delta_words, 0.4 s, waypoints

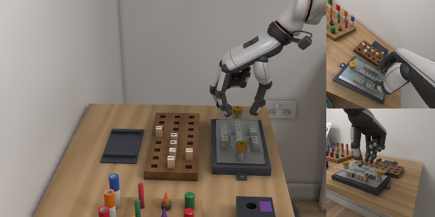R 184 535 1080, -1 100 0, -99 -1 10, 42, tips 21 35 176, 34 98 178, 9 98 178, -14 57 94, -30 56 84. Base. Camera 642, -1 44 90, 100 2 0

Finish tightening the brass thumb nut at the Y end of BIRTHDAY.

R right 6 down 12 away 69 cw 6 open 1t500501500i500500500m500500500r500500500l500500500 B500500500
